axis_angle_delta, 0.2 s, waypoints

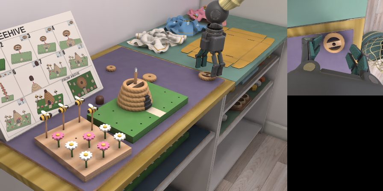R 536 -577 812, 0 0 -100, -78 62 0, 82. Camera 350 752 1414, 28 -83 -49, -94 -35 5

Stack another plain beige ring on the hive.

position: 0.1 -0.2 -0.6; rotation: -0.98 -0.21 0.04 0.3
